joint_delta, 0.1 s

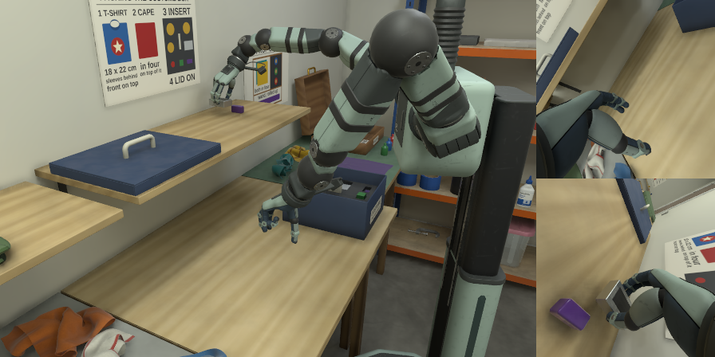R joints 120 31 35 43 21 -56 -107, 680 -332 392, 28 -14 -95, 44 90 0, 39, tips 13 13 104, 20 65 105, 6 65 105, -9 36 47. L joints 151 43 -6 136 -1 13 -68, 399 241 221, 0 0 -100, -84 54 0, 66, tips 13 1 105, 20 -78 105, 5 -79 105, -8 -34 55. Torso joints 839. Base. Camera 293 1046 693, 15 -91 -39, -99 -16 0

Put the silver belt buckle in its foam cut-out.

R530511503549524541517485t501514498i499492499m500493498r500500501 L500500500500500500500501t500500500i500500500m500500500r500500500 B500500500
